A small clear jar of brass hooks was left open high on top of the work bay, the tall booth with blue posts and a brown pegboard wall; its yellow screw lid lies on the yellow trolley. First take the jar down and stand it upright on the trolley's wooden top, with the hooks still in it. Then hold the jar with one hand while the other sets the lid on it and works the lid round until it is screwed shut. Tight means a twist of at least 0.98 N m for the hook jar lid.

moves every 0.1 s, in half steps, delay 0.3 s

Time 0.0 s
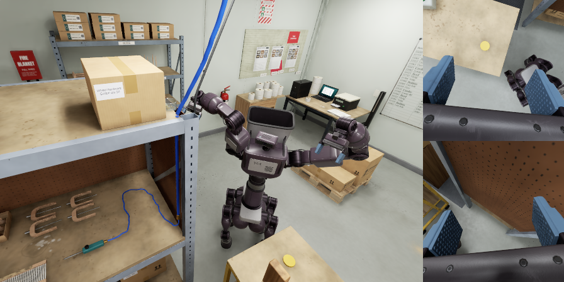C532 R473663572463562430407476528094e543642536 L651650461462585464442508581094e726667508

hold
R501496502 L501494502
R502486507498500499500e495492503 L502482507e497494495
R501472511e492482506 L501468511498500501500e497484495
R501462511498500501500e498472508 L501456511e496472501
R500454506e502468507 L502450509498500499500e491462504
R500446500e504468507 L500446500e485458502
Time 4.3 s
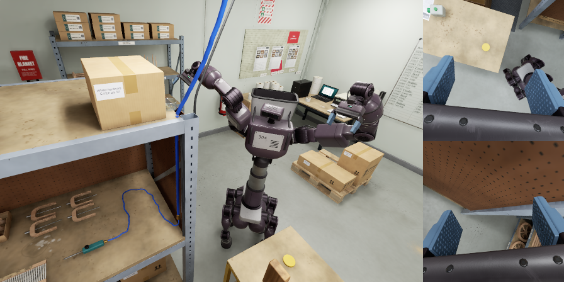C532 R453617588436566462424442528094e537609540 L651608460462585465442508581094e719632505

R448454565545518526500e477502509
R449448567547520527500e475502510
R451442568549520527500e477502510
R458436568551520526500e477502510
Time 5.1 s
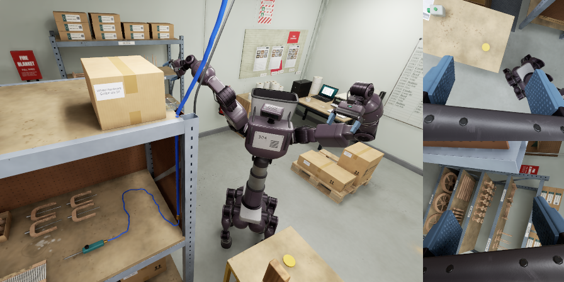C532 R432597615412542520455411492094e527609544 L651608461462585465442508581094e719632505

R487410550556528523500e474504512
R491408543558528521500e476504514
R495404534562528516500e477500519
R499402527565530511500e478498521
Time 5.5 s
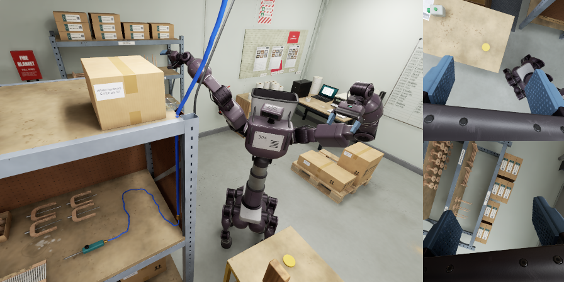C532 R427579628413513548466414462094e521609547 L651608461462585465442508581094e719632505

R502402517568532507500e479496524
R504404507568534507500e483494525
R509408498566536507500e483494525
R513412489562536508500e485494525
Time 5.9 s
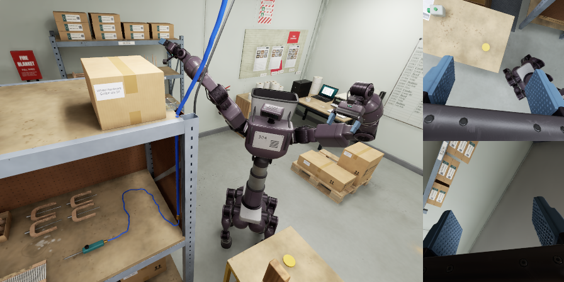C532 R426559635426478563463435434094e516609551 L651608461462585465442508581094e719632505

R513416481558536509500e485496527
R517422475555536510500e483496527
R518432472553536512500e483498525
R517440467548534513500e486498523
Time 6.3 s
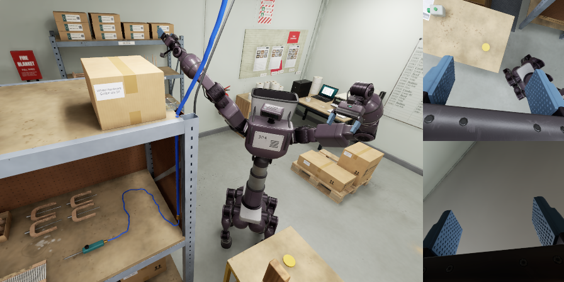C532 R428539634444445562445468423094e512608557 L651608461462585465442508581094e720632505

R518446463544532514500e486498523
R520452462540532513500e486500521
R520462462538530514500e485502519
R520468464533528515500e487502517
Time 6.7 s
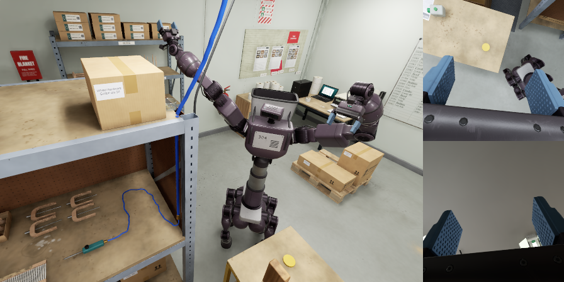C532 R431525628464421549428491432094e509608562 L651608461462585465442508581094e719632505

R518474463529526516500e488500515
R517480467525522515500e490500516
R514484469522520512500e490502514
R513488472520518511500e493502513
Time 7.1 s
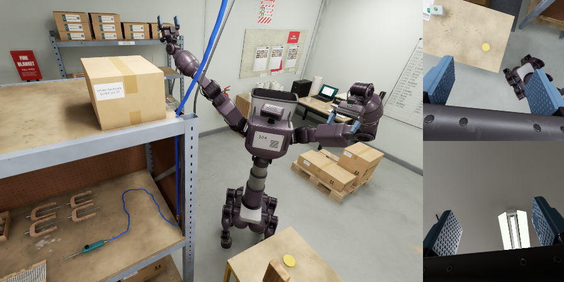C532 R436517620482407532415499448094e506608566 L651608461462585465442508581094e719632505

R512492476516514510500e493500511
R509494482512512509500e494500509
R508494486510508509500e496500509
R505496489507506506500
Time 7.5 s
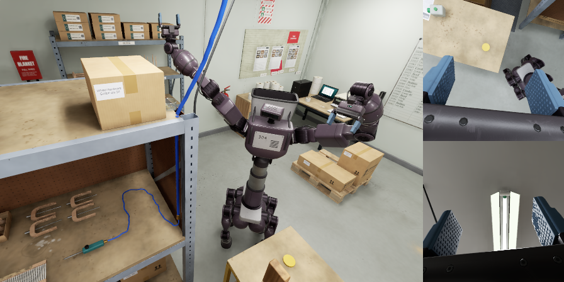C532 R439514613494402519408498461094e504608569 L651608460462585465442508581094e719632505

R503500495503504503500
hold
hold
hold
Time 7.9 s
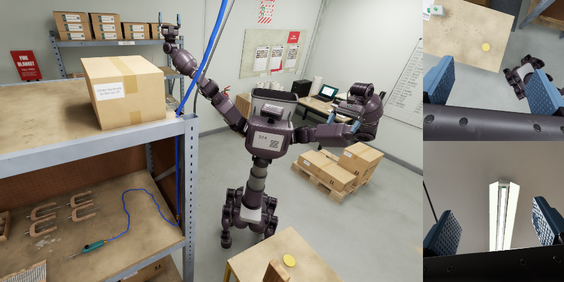C532 R440513611500401513406495466094e503608571 L651608461462585465442508581094e719632505

hold
Re487514495
Re470530490
Re461538490
Re460540494
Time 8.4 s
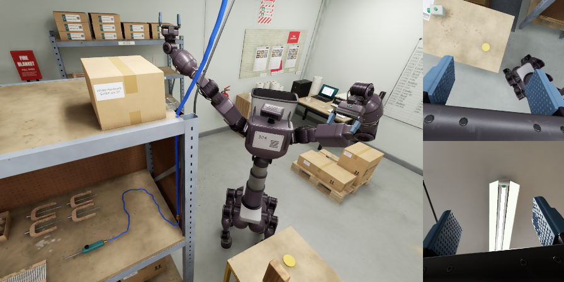C532 R440513611501401513406495466094e503608570 L651608461462585465442508581094e719632505

R498500499e461540500
R500500500e461538506
Re463538509
Re465538514
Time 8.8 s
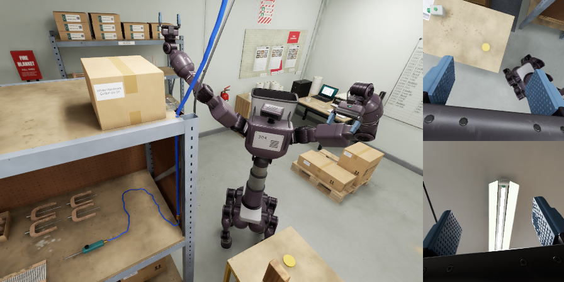C532 R440513611501401512406495467094e495615569 L651608460462586465442508581094e719632505

Re466534518
Re470532521
R500500500e471530523
Re477526523
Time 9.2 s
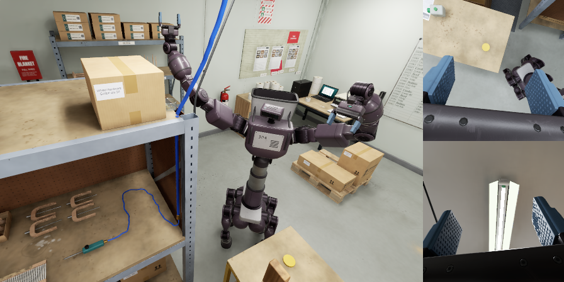C532 R440513611501401513406495466094e487623571 L651608460462585465442508581094e720632505

R498502499501500498500
hold
hold
R504506486506502500500
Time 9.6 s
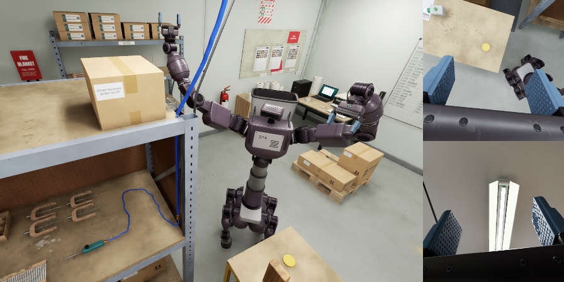C532 R440513610501401513406495466094e481629576 L651608461462585465442508581094e720632505

R505514472515504500500
R505522458521506497500
R507528448526506496500
R512534439532508496500
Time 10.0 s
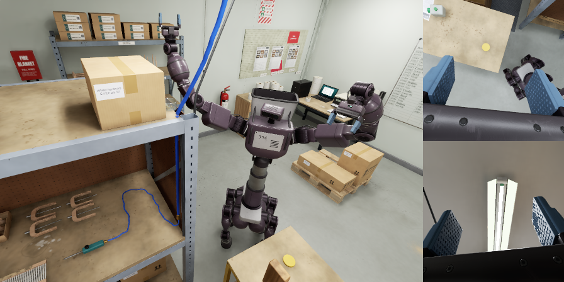C532 R441514608500400509406497467094e480631576 L652608461462585465442508581094e719632505

R516538432536510497500e463566540
R516540430538510497500e470558544
R515540427538510497500e477550548
R515540425538510496500e482540545
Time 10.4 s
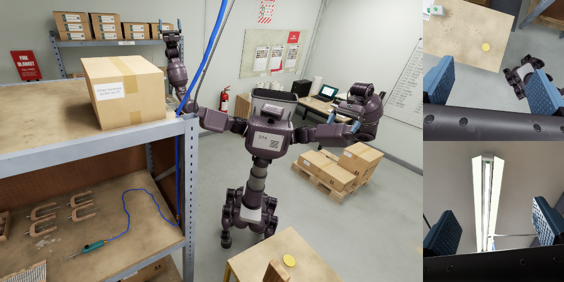C532 R443520596497401488404506473094e472644580 L651608460462586465442508581094e719632505

R515540427536510495500
R515540427536510495500
R515542427538508496500
R512542429538508496500
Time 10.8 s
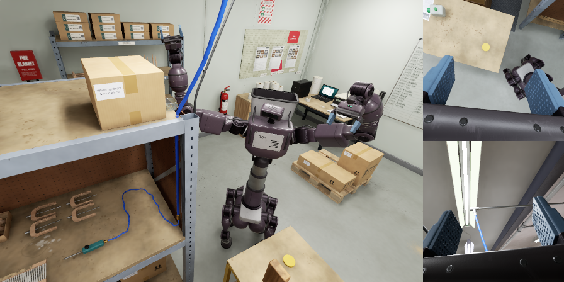C532 R446529580492408462403516483094e467656590 L651608461462586465442508581094e719632505

R512542429538510497500
R512544429538510497500
R514544429538510496500
R514544429538510496500
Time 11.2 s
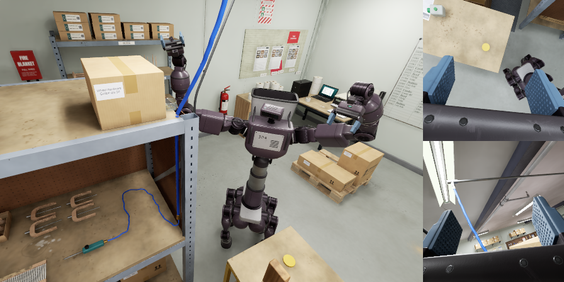C532 R448538565485422440403522495094e466660596 L651608461462586465442508581094e720632505

R514544431536510495500
R514544431536510495500
R514544431538508496500e511472530
R513544435536508495500e511470520
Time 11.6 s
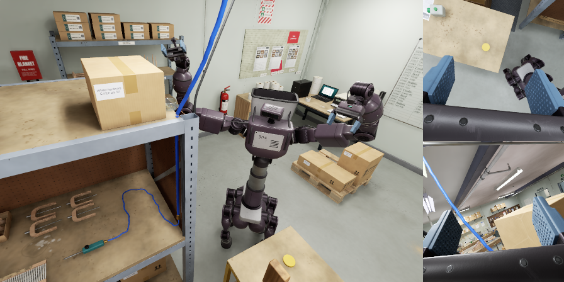C532 R451547550477442422404525510094e466660601 L651608461462585465442508581094e720632505

R512542439534508495500e508476500
R510544437534510495500e504482476
R511546435536510495500e500486451
R514548431538508496500
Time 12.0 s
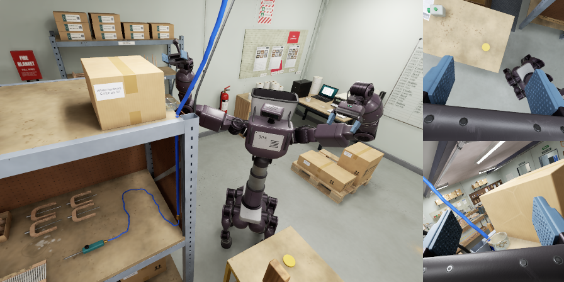C532 R454557535470465411406524523094e468654607 L651608461462585465442508581094e720632505

R516546432538508496500
R515546434536510495500
R515544436536510497500
R512546437538510496500
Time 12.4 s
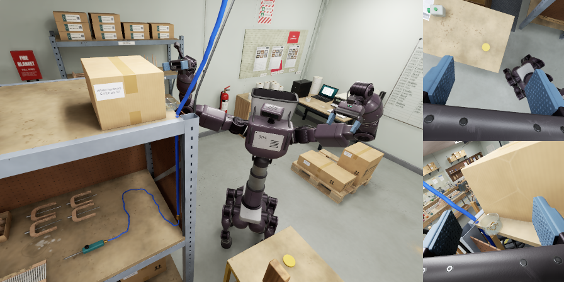C532 R457566521463492408409520535094e468651598 L651608461462586465442508581094e720632505

R514546438536510495500
R513542441534508496500
R511536449530508495500
R509530457526508496500
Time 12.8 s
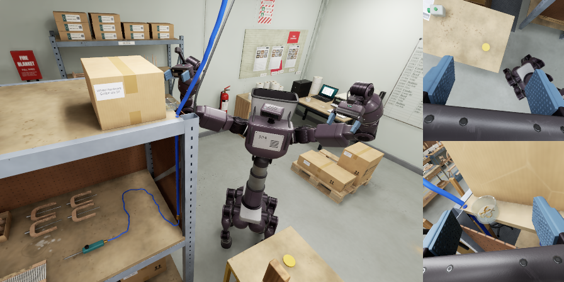C532 R459576507456518412412511547094e470648584 L651608461462585465442508581094e720632505

R509526465521506497500
R507522473517504498500
R503516480513502499500
R503508488506502500500
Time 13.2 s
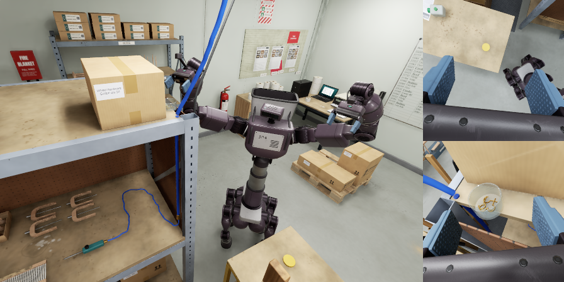C532 R462583496452537421415503553094e474644573 L651608461462585465442508581094e720632505

R501502496
hold
hold
R493510486503500497500
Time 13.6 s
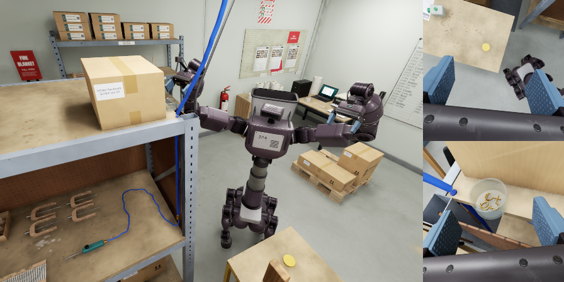C532 R463586493450543425416499555094e476642569 L651608460462585465442508581094e720632505

R489520470505500495500
R485530455507500496500
R480534451507500496500
R480532458505500495500
R482528466
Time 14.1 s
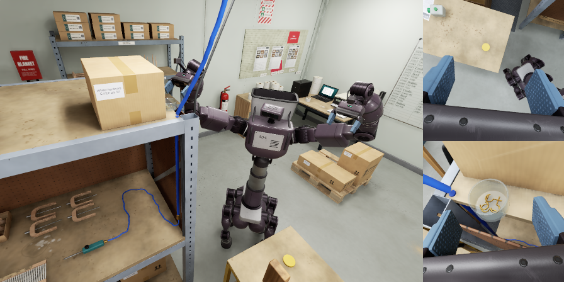C532 R462588490451546426416500555094e477643567 L651608461462585465442508581094e720632505

R486522476
R489516485
R494508492
hold
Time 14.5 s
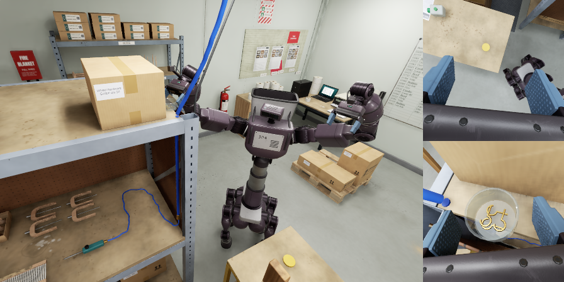C532 R458595481453550428416500555094e478644562 L651608461462585465442508581094e720632505

hold
R502498501500500500461
hold
hold
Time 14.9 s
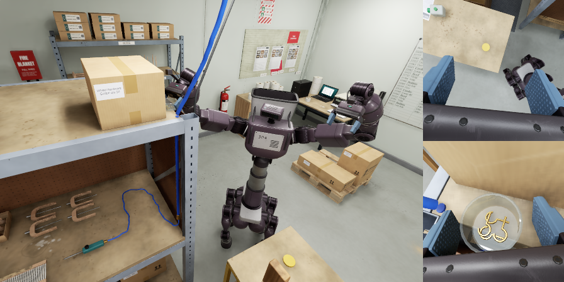C532 R456597478453550428416500555094e478645561 L651608460462585465442508581094e720632505

hold
hold
hold
hold
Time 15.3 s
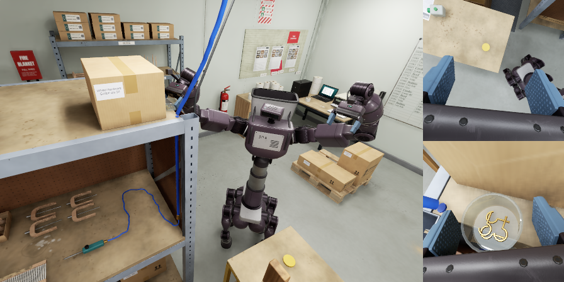C532 R456597478453550428416500555089e478645561 L651608461462585465442508581094e720632505

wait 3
R500490500
R500476500
R502466501
R502464501
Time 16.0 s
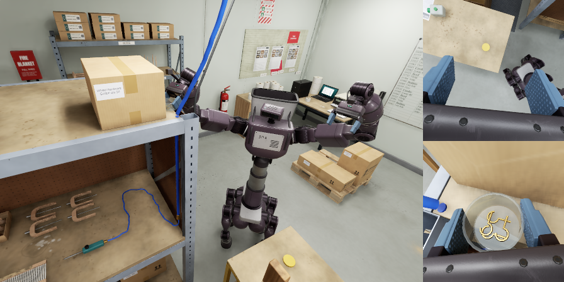C532 R456597478453550428416500555066e478645561 L651608461462585465442508581094e720632505

R500466500
R498474499
R500486500
hold
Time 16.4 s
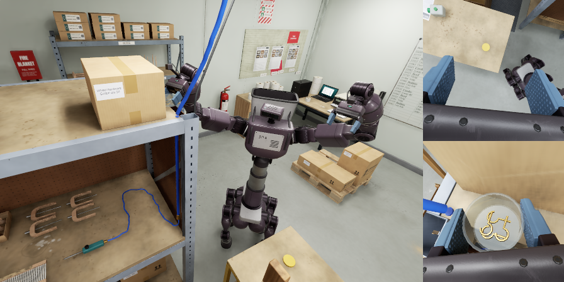C532 R456590478453550428416500555066e481640559 L651608461462585465442508581094e720632505

hold
hold
R510502517 L497520497499496502500
R521502537500498500500 L494542492499492502500
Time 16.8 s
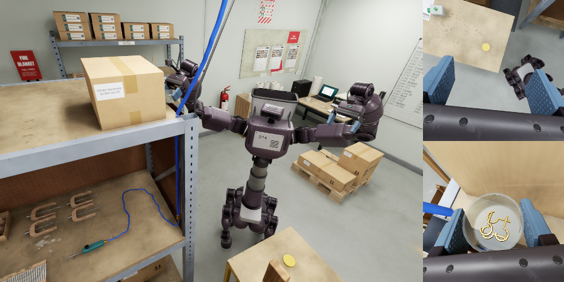C532 R456587478453550428416500555066e484638557 L651608461462585465442508581094e720632505

R530504559 L492562490498488501500
R539508574499496502500 L488576489498486501500
R550512585499494502500 L485592486498484501500
R558516587500492500500 L484602483499482504500
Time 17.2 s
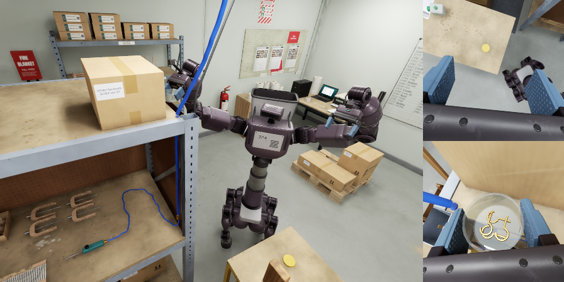C532 R459587484453550427416500554066e482639560 L650614459463585463439508579094e721634505

R569532568501484498500 L484608481499480504500
R581552540501476498500 L487608480497480503500
R582570503500468500500 L485606479497482503500
R579578475500462500500 L482606481499482504500
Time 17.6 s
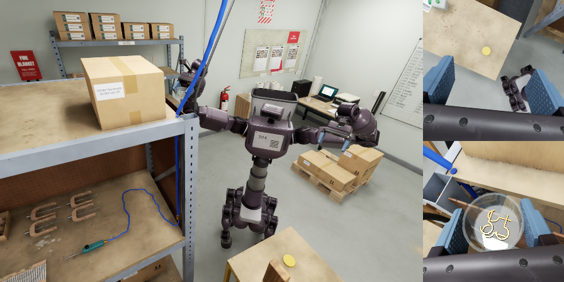C532 R470590501456548424414500550066e474644573 L647634456466584457429508570094e728642505

R578580460501460498500 L482608481499480502500e508528494
R578580456501460498500 L485608479498480501500
R578580456501460498500 L486606482497482503500
R577580458501460498500 L484606483499482504500
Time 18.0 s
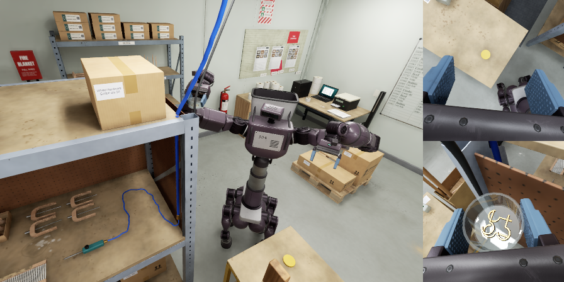C532 R487605501474548416404499529066e469652582 L644657452471582451420507559094e732650504

R577580458501460498500 L484608481499480504500
R575584458501462498500 L482608481497480503500
R572588461501462498500 L484606481497480503500e484540475
R565590465498464499500e496562474 L484606483498482501500e480540474
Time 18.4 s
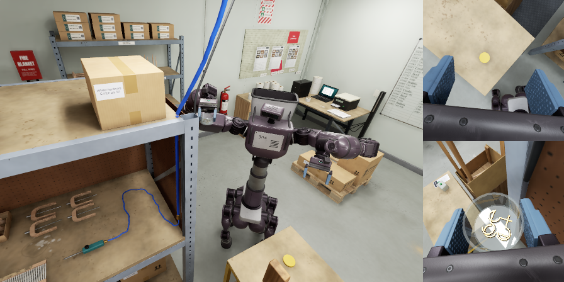C532 R504622492499549413400499500066e467660582 L640680448477581446412506547094e732657501

R557596471498468499500 L484606483498482501500e477550471
R550600474501470498500 L484608483499480504500e476554473
R547602477501472498500 L486608482497480503500
R545604479500472500500 L486608482497480503500
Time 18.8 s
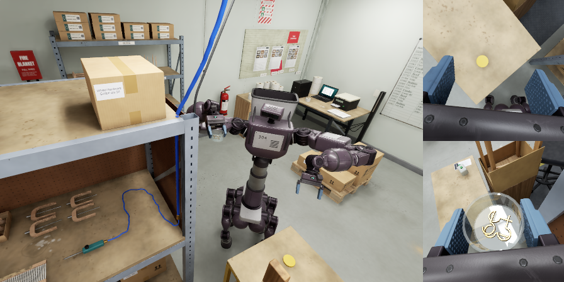C532 R519641484523548415403499474066e466672577 L637704445484580442406505534094e728666495

R543602478500474500500 L484606483497480503500
R543602478500474500500 L484606483497482503500
R543602476500478500500 L484606483498482501500e465566483
R544602474500482500500 L486604484499480502500e459560483
